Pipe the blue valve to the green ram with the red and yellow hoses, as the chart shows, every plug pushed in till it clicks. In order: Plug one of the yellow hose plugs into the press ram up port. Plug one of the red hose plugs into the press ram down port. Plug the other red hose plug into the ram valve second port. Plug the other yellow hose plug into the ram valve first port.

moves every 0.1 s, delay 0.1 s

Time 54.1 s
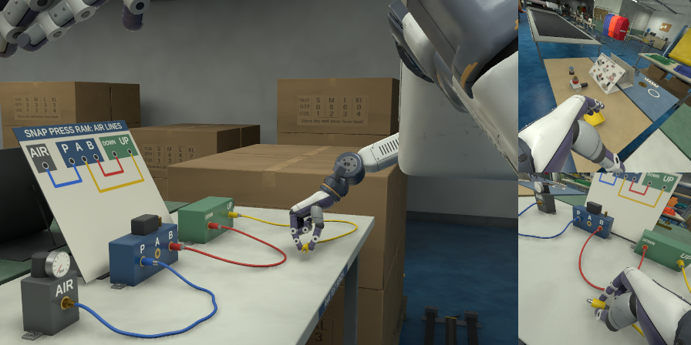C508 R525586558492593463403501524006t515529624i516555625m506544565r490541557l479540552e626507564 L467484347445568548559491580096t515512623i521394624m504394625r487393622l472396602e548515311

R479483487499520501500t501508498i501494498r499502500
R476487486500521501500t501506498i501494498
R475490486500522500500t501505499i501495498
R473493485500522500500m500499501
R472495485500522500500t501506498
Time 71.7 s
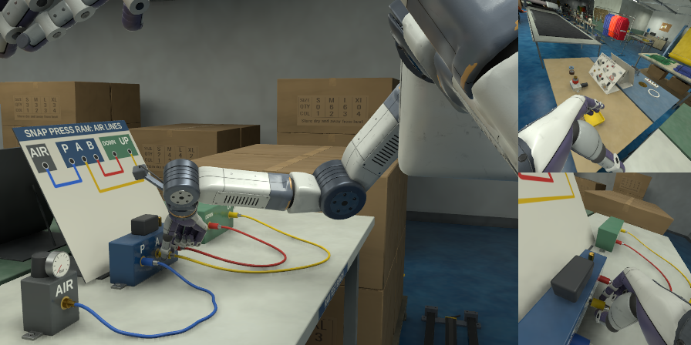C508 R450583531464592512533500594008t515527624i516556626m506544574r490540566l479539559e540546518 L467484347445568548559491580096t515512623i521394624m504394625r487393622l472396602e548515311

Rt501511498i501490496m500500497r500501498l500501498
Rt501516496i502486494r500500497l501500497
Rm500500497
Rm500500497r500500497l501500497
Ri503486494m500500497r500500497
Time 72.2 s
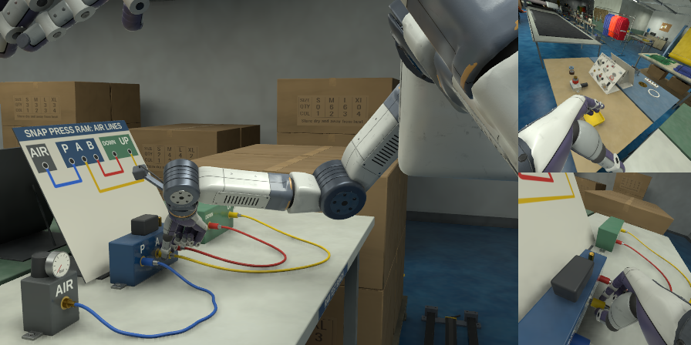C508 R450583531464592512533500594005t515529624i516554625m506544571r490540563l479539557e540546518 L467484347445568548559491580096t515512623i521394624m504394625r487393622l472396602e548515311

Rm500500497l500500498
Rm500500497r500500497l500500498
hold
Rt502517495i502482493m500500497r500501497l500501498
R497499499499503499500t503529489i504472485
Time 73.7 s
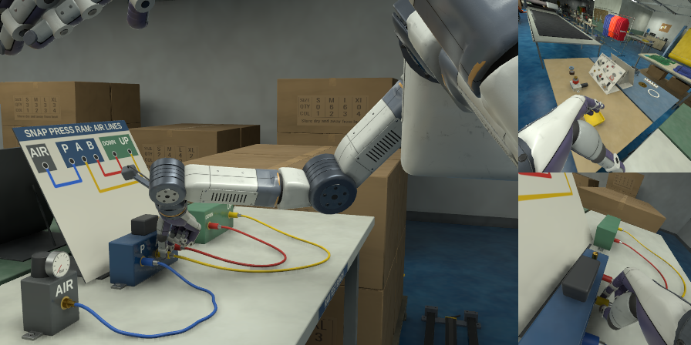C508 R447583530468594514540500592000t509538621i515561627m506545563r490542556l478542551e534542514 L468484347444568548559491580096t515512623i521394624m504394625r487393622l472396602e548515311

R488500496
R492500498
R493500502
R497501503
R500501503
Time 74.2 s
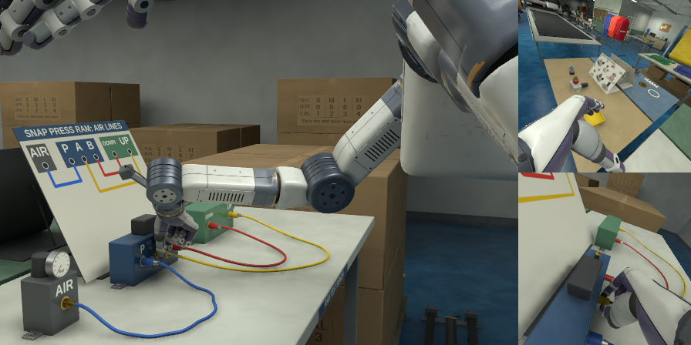C508 R446583530468594514539500592000t509540621i515563627m506545563r489542556l478542551e532542513 L467484347444568548559491580096t515512623i521394624m504394625r487393622l472396602e548515311

R501501502
R502501502
hold
R501501502500500500500
hold
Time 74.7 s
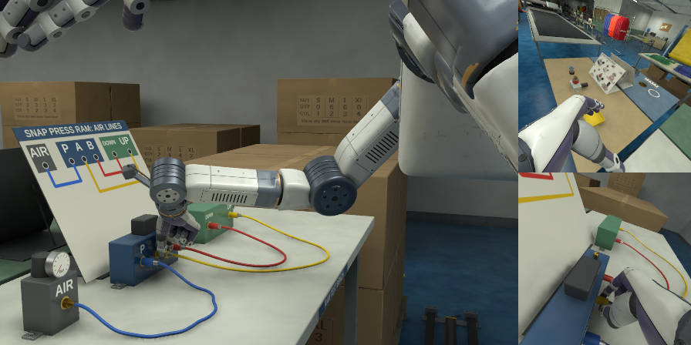C508 R447583530467593513539501592000t511539622i516562627m506545562r489542556l478542551e534543514 L467484347445568548559491580096t515512623i521394624m504394625r487393622l472396602e548515311

hold
Re499496508
Re498492515
Re496488521
Re495486522
Re494485521
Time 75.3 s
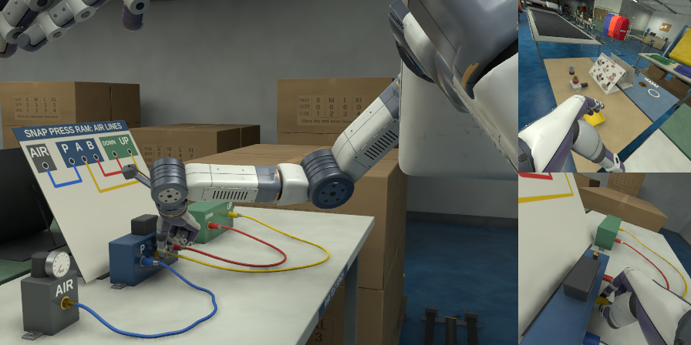C508 R447583530467593513539501592000t511538622i516561627m506545562r489542556l478542551e534541519 L467485347445568548559491580096t515512623i521394624m504394625r487393622l472396602e548515311

Rt506527487i508459478e494484520
Rt503513495i503480493
R501501502t500499500i500501500
R502500502t501498500i500504500
R502500502t500497500i499506500e501498505
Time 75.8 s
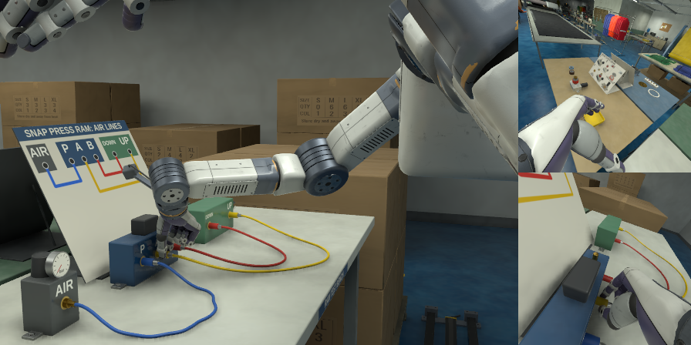C508 R447583530467593513539501592003t510535622i516561627m506545562r489542556l478542551e531535526 L467484347445568548559491580096t515512623i521394624m504394625r487393622l472396602e548515311

R503494502t502488500i499514498m500500502r500498502l500499501
R503486501t503481501i499513498m500499507r500498506l500499503
R508475498t504482501i499509498m500499505r500500505
R514466495t503494502i500502500m500500506r500500503l501498506
R519464494m500500506r500500502l501499503e507492520
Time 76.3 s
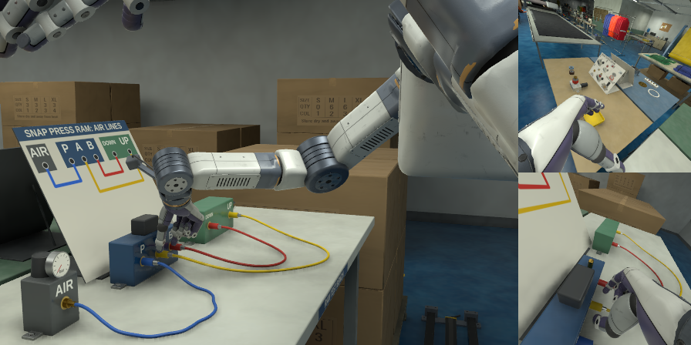C508 R450576530467593513539501592029t514516624i515576625m506544568r490541561l478541554e532534529 L467484347445568548559491580096t515512623i521394624m504394625r487393622l472396602e548515311

R522467496t500504500r500500502l500500503e500468538
R523470498500500500500i500499500r500500502l500500502e494444550
R529469500t500501500r500500502e494430552
R535467500m500500501r500500502e497429544
R537468499r500500502l501500501e502438534
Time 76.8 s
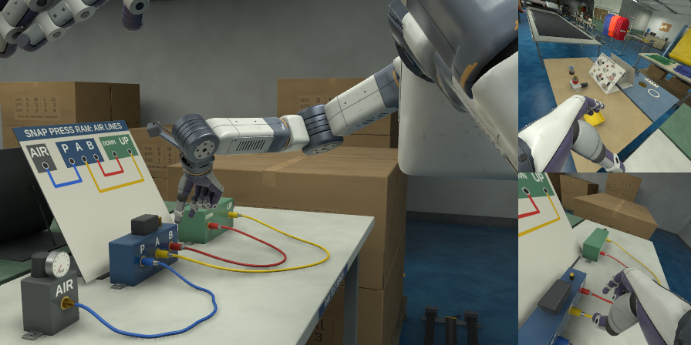C508 R461560529466593514538501592025t515519624i515575626m506544573r490541564l478539558e532517547 L466484347445568548559491580096t515512623i521394624m504394625r487393622l472396602e548515311

R534471499l501500501e504449524
R527477499r500499501e504461516
R519484500e503472510
R510491500
hold
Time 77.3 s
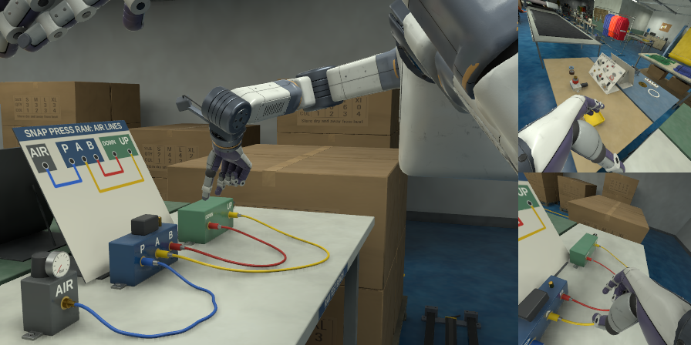C508 R475549528466593513538501592025t515519625i515575626m506544574r490540566l479539559e534494558 L467484347445568548559491580096t515512623i521394624m504394625r487393622l472396602e548515311

hold
R500500500
hold
R496503500
R488510501
R478520501500499500500
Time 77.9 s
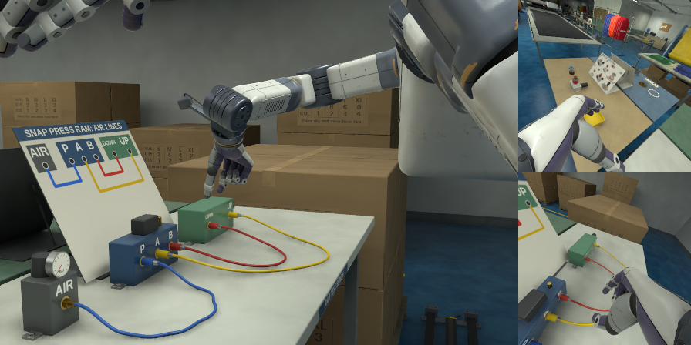C508 R475548528467593513539501592025t515519625i515575626m506544574r490540566l479539559e534493559 L467484347445568548559491580096t515512623i521394624m504394625r487393622l472396602e548515311

R469529502500498500500
R463536502501497501500
R460541503e482516477
R462545503500497502500e482517475
R467546503500497502500e484519475
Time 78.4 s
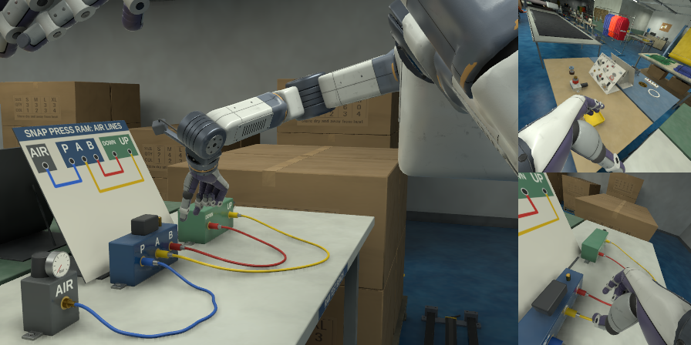C508 R460563529466593513536500593025t515519625i515575626m506544574r490540566l479539559e527499551 L467484347445568548559491580096t515512623i521394624m504394625r487393622l472396602e548515311

R477544502e489521478
R488538501500498501500e494519484
R495527500
R499514500
R500504500
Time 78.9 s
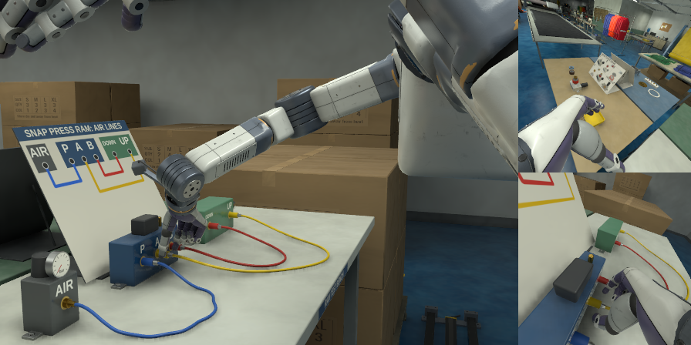C508 R450582530465593511533501594025t515519625i515575626m506544574r490540566l479539559e523508541 L466485347445568548559491580096t515512623i521394624m504394625r487393622l472396602e548515311

hold
hold
R498500502501500500500t500505500i500494500
R496501503
R496501502t500505500i500494500
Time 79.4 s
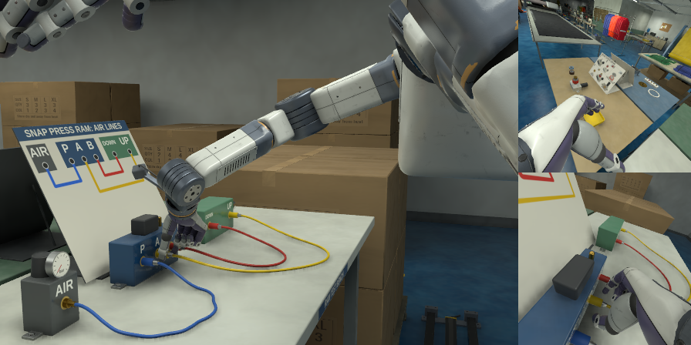C508 R450583530464593512533501594024t515520625i515574626m506544574r490540566l479539559e523508541 L467484347445568548559491580096t515512623i521394624m504394625r487393622l472396602e548515311

Rt500505500i500494500
Rt500505500i500494500
Rt500505500i500494500
Rt500505500i501493500
Rt500505500i501494500
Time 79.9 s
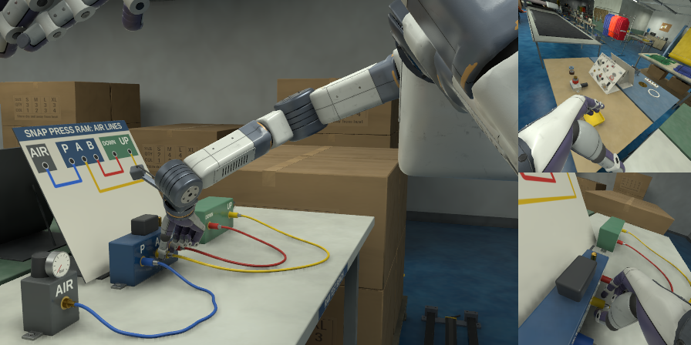C508 R449583531464593512533500594011t515528625i515564626m506544574r490540566l479539559e522508540 L467484347445568548559491580096t515512623i521394624m504394625r487393622l472396602e548515311

Rt500505500i501494500
Rt500500499i500494500
R500500501t500504499i500496499
Rt501509498i501492497m500500499r500500499l500500499
Rt501516496i502488495m500500497r500500497l500500497
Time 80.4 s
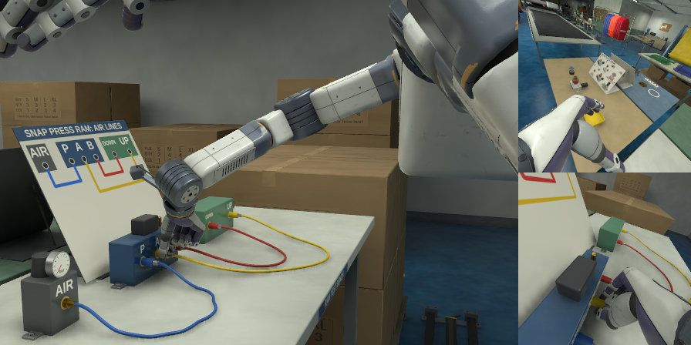C508 R449583531464592512533500594006t515530625i516558627m506544574r490540566l479539559e522508540 L467484347445568548559491580096t515512623i521394624m504394625r487393622l472396602e548515311

Rt502518495i503486495l501500497
Ri503485495m500500497r500500497
Rm500500497r500500497l501501498
Ri502485494m500500497l501500498
R499499500500501499500t502525490i503477489m500500497r500500497l500500498
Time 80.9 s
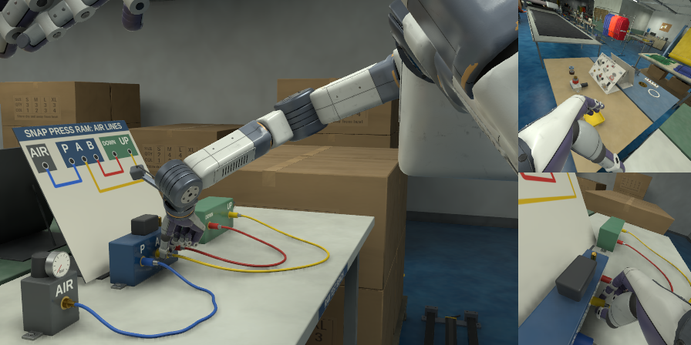C508 R449583531464593512533500594004t515532625i517557626m506544570r490540562l479539556e522508540 L467484347445568548559491580096t515512623i521394624m504394625r487393622l472396602e548515311

R499499498499503497500t504537482i506466480m500500497r500501497l500500498
R498499497498503496500t505541479i507463477m500500497l500500498
R497499497m500500497r500501498l500501498
R496499497t506539480i508462477m500500497r500501498l500501498
R494499496
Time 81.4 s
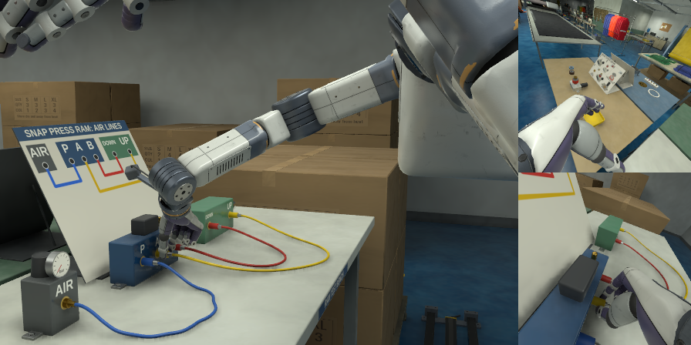C508 R449583530468594512536501593002t515534624i516557626m507544566r490541558l479540553e521508538 L467484347445568548559491580096t515512623i521394624m504394625r487393622l472396602e548515311

R492500496
R490500496t506537481i509461476m500501499r500501499l500501499
R488500496
R488499496t506534483m500501499r500501499
R488499496
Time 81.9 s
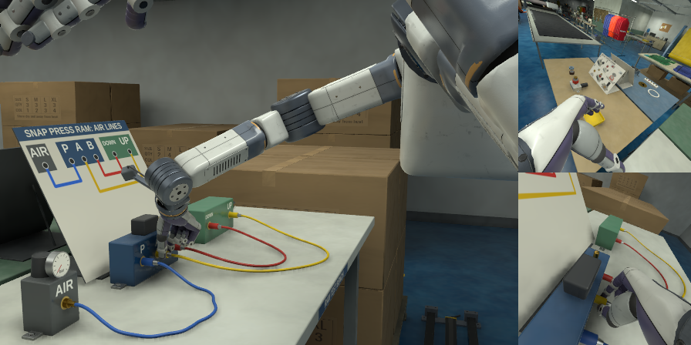C508 R447583529469594512537500593000t513538623i515561626m507545563r490542556l478541551e519509536 L467484347444568548559491580096t515512623i521394624m504394625r487393622l472396602e548515311

R489499496t508529485i510455474r500501499
Rt508531483i510455475
R492499500
R494499502
R498499502
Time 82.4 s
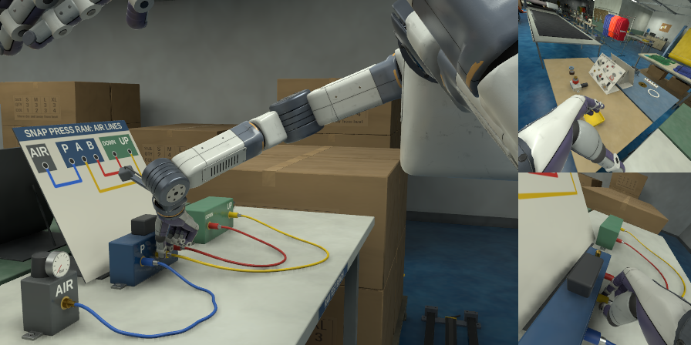C508 R447583529469594512537500593000t512541622i515564627m507545563r490543556l478542551e519509535 L467484347444568548559491580096t515512623i521394624m504394625r487393622l472396602e548515311

R500499502
R501499502
R501499502
Rt506532482
hold
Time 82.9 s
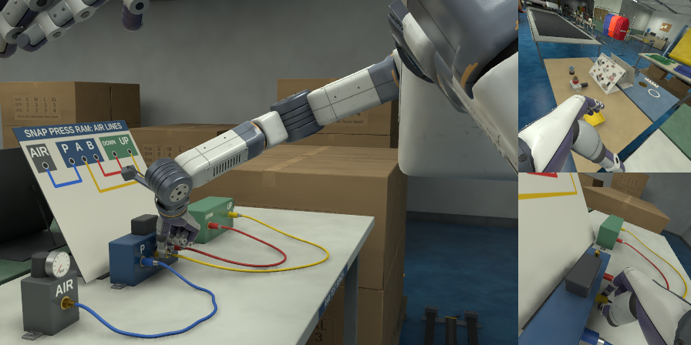C508 R447583529468594512536501593000t513540622i515563627m507545563r490543556l478542551e520509537 L467484347445568548559491580096t515512623i521394624m504394625r487393622l472396602e548515311

hold
R501499502t504519492i505473490
R501499503t500502500i500497500
R501499504t501499500i500503500
R501499504t500498499i499505499
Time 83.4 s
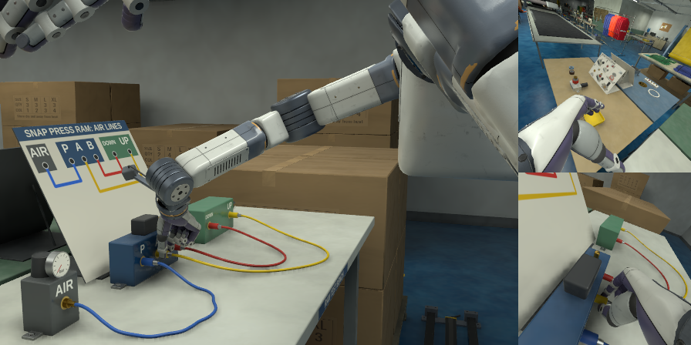C508 R447583529468594512536501593001t513538623i515562627m507545563r490543556l478542551e520509537 L467485347445568548559491580096t515512623i521394624m504394625r487393622l472396602e548515311

Rt501492500i499509499m500500502r500499502l500499501
R501498503t503484500i500512499m500499505r500498504l500499504
R502491502t503482500i500508499m500497506r500498507l500499503e500492505
R504481500t502488500m500500506l501499505
R509471498t500497501m500500506
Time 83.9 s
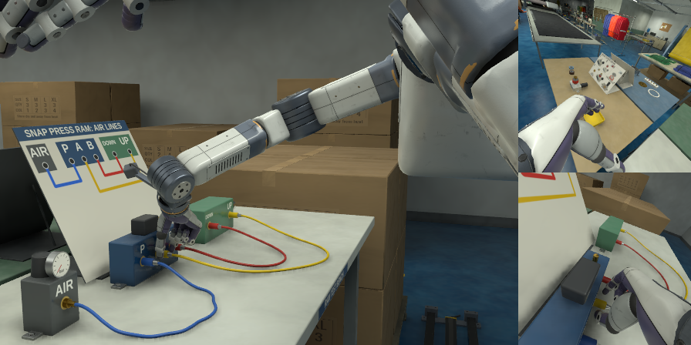C508 R448582531468594512536501593022t514522624i515574626m507544567r490541559l478540554e521508539 L467484347445568548559491580096t515512623i521394624m504394625r487393622l472396602e548515311

R515463497t500502501i500499500m500501505r500500502l500500503
R524460496r500500502l500500502e511480523
R531460496e513479524
R536463496r500500502
R537465495l500500501
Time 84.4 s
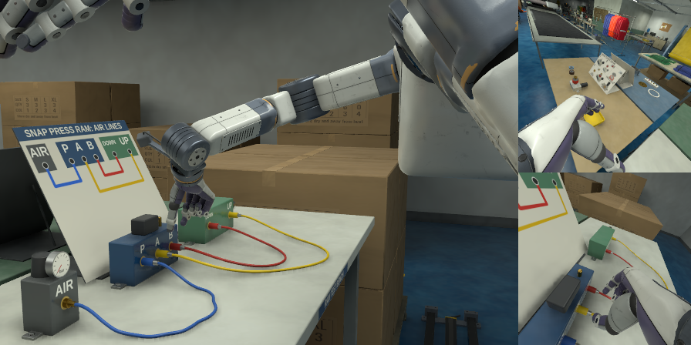C508 R457565530468594512536501593025t515519624i515574625m507544573r490541564l478540558e525499549 L467485347445568548559491580096t515512623i521394624m504394625r487393622l472396602e548515311

R536468496
R533473496
R526479497l501499501
R519486497
R510493499
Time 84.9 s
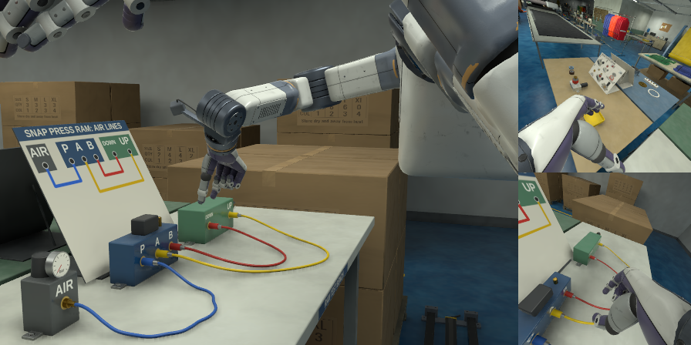C508 R473550528468594512536501593024t515520624i515574625m507544574r490541565l478540559e533494558 L467484347445568548559491580096t515512623i521394624m504394625r487393622l472396602e548515311

R504498500
Re499496500
hold
hold
hold
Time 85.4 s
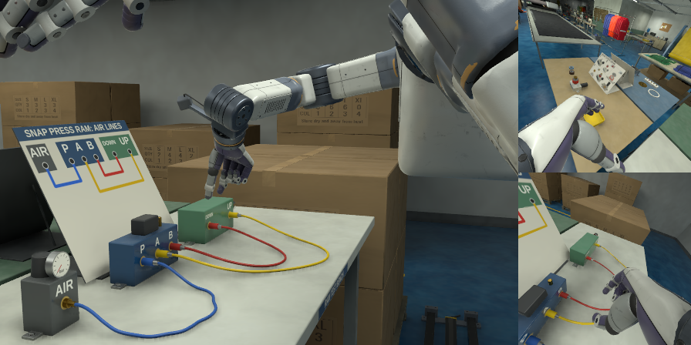C508 R476548527468594512536501593024t515520624i515574625m507544574r490541566l479539560e534492559 L467484347445568548559491580096t515512623i521394624m504394625r487393622l472396602e548515311

hold
hold
hold
hold
hold
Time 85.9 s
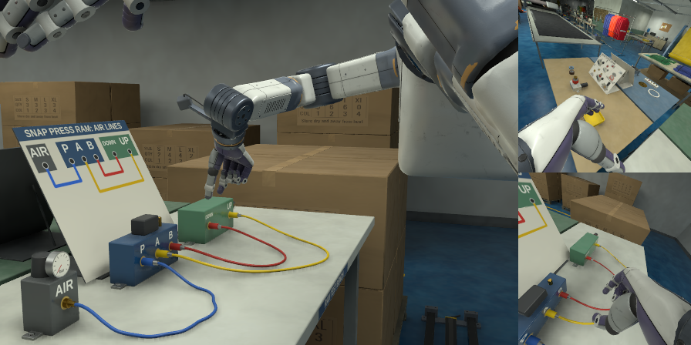C508 R476548527468594512536501593024t515520624i515574625m507544574r490541566l479539560e534492559 L467484347445568548559491580096t515512623i521394624m504394625r487393622l472396602e548515311

hold
hold
hold
hold
hold
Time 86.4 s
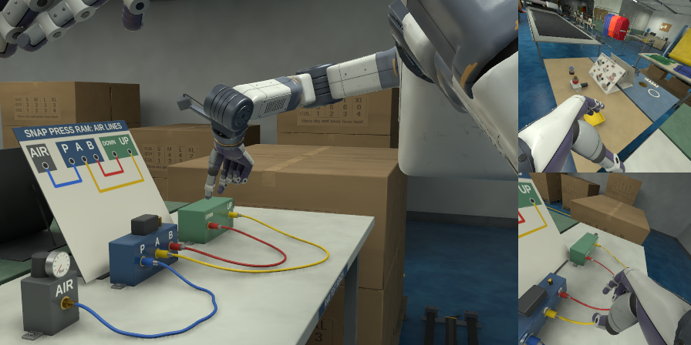C508 R476548527468594512536501593024t515520624i515574625m507544574r490541566l479539560e534492559 L467484347445568548559491580096t515512623i521394624m504394625r487393622l472396602e548515311

done
